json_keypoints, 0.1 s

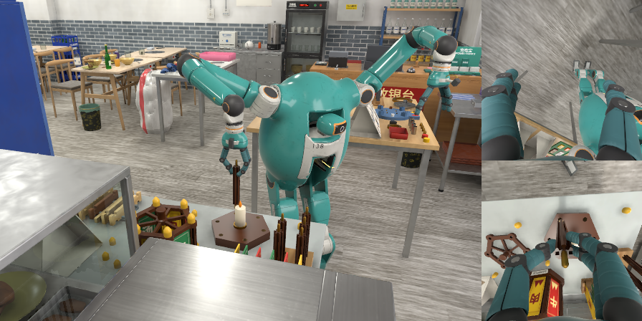R 247 -445 204, 0 3 -100, 63 77 2, 12, tips 0 -14 144, 12 14 146, -12 15 146. L 340 328 370, 0 0 -100, 0 -100 0, 126, tips 0 75 145, 12 -74 147, -12 -74 147. Base. Camera 1369 -887 756, -85 35 -39, 38 93 0
{"right": {"points": [246.8, -449.0, 323.7, 236.6, -457.6, 203.3, 256.8, -433.0, 204.1], "thumb": [0.0, -14.3, 144.1], "index": [11.5, 14.3, 146.1], "middle": [-11.5, 15.0, 145.9]}, "left": {"points": [340.1, 327.7, 489.7, 339.8, 254.8, 369.6, 339.8, 400.9, 369.8], "thumb": [0.0, 75.1, 145.4], "index": [11.5, -74.1, 146.5], "middle": [-11.5, -74.1, 146.5]}, "base": [0.0, 0.0, 0.000]}

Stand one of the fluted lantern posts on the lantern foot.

{"right": {"points": [243.1, -451.0, 313.5, 236.7, -454.8, 193.3, 249.7, -439.7, 193.8], "thumb": [0.0, 14.8, 127.1], "index": [11.5, -11.6, 133.1], "middle": [-11.5, -10.9, 132.9]}, "left": {"points": [340.6, 327.9, 490.0, 340.3, 255.0, 369.8, 340.3, 401.1, 370.1]}, "base": [0.0, -0.2, 0.000]}
